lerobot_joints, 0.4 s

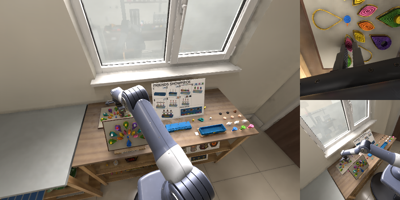R joints -24 74 44 0 63 -81, 635 254 40, 0 0 -100, 97 26 0, 13. Torso joints 497. Base. Camera 22 140 785, 69 -12 -71, -17 -98 0
{"j1.pos": -23.9, "j2.pos": 73.5, "j3.pos": 43.5, "j4.pos": -0.1, "j5.pos": 62.7, "j6.pos": -80.9, "grip.pos": 12, "t1.pos": 496.9, "forward.pos": 0.0, "left.pos": 0.0, "turn_left.pos": 0.0}

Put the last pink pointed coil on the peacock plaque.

{"j1.pos": -23.9, "j2.pos": 74.4, "j3.pos": 43.3, "j4.pos": -0.1, "j5.pos": 62.0, "j6.pos": -80.9, "grip.pos": 8, "t1.pos": 497.0, "forward.pos": -0.1, "left.pos": 0.2, "turn_left.pos": 0.0}
